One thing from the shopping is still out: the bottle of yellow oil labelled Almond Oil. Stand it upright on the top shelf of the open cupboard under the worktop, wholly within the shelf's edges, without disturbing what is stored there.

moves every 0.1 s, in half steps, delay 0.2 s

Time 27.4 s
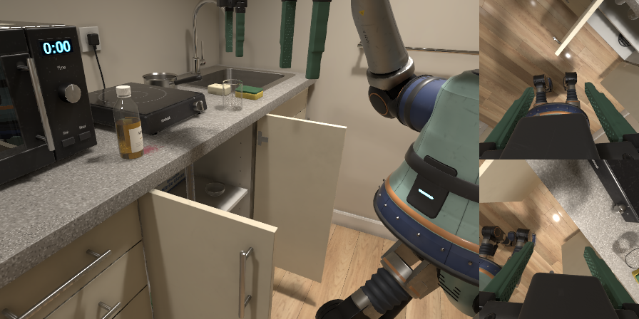C525 R497530470501600500470500595080e558484435 L524523378500600500470500595080e581493348

hold
R500494483499494504500
R502484459497484514500e526492466
R500472431493474524500e547488451
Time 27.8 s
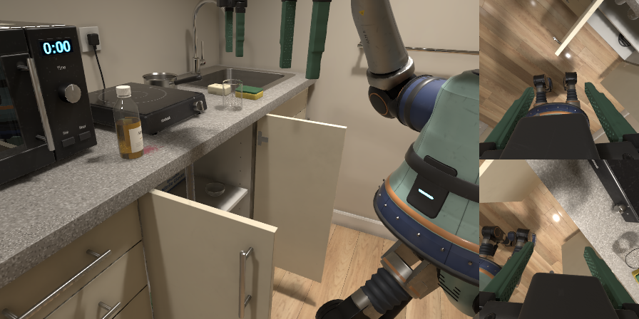C525 R497529469500600500470500595080e558484435 L524523378500600500470500595080e581493348

R494466408487468532500
R483472397482468539500e560490453
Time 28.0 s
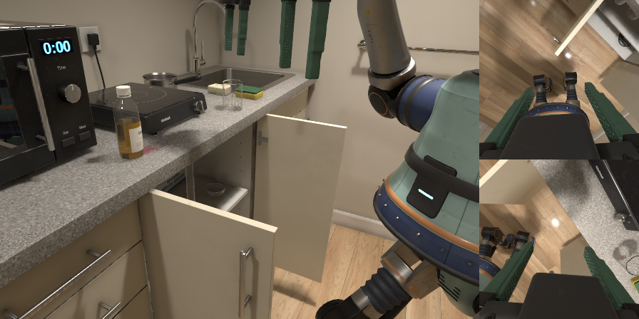C525 R498527464494600498462499593080e561483432 L524523378500600500470500595080e581493349

R469480391477472542500e552498453
R448496400474484542500e533502465
